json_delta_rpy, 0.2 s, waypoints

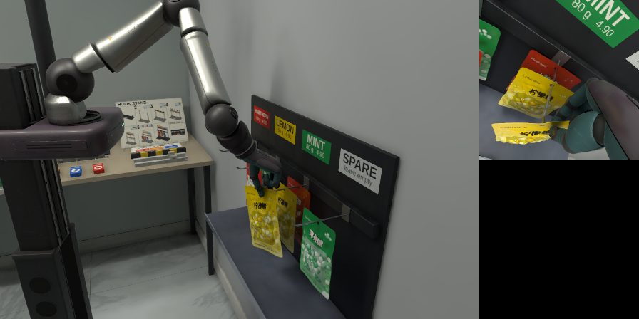R 564 -135 1113, 0 0 -100, 99 14 0, 0, tips 14 40 124, 17 55 126, 6 44 70, -10 41 62, -22 40 56. Camera 438 -947 1522, 7 93 -36, 100 -8 0

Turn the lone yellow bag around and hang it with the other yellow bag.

{"arm": {"position": {"x": 10.4, "y": 1.6, "z": -7.6}, "rotation": {"roll": -0.1, "pitch": -0.1, "yaw": 0.1}, "grip": 0.01, "thumb": {"thumb_x": 1.7, "thumb_y": 3.0, "thumb_z": -0.6}, "index": {"index_x": 0.4, "index_y": -3.6, "index_z": -1.1}, "middle": {"middle_x": 0.0, "middle_y": 0.0, "middle_z": -0.1}, "ring": {"ring_x": 0.3, "ring_y": -0.3, "ring_z": 0.2}, "little": {"little_x": 0.4, "little_y": -0.5, "little_z": 0.5}}}
